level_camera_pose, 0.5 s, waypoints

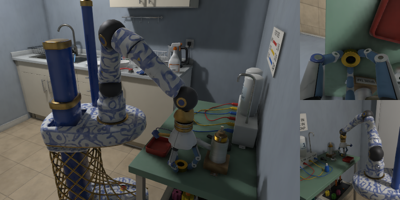R 110 486 577, 0 100 1, 66 -1 75, 42, tips 0 -27 145, 26 15 146, -26 16 146. Base. Camera 501, 0 39 92, 100 -1 0
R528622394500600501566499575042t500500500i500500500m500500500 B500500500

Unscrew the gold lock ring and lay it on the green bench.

R528622394500600501566500575058t500490501i508505500m492504500
